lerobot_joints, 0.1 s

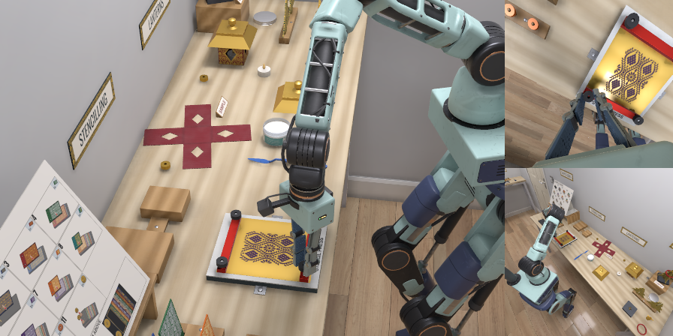R joints 3 55 54 93 -50 59 -138, 487 284 64, 0 0 -100, 41 -91 0, 22. Torso joints 358. Base. Camera 739 1319 1157, -11 -77 -63, -99 17 -3
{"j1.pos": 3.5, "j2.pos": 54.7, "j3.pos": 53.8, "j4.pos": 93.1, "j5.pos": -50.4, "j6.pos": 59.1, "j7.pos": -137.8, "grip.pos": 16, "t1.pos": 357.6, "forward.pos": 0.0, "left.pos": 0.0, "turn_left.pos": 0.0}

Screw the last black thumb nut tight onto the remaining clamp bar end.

{"j1.pos": 3.3, "j2.pos": 55.0, "j3.pos": 53.5, "j4.pos": 93.2, "j5.pos": -50.6, "j6.pos": 58.7, "j7.pos": -137.7, "grip.pos": 11, "t1.pos": 357.6, "forward.pos": 0.0, "left.pos": -0.2, "turn_left.pos": 0.0}
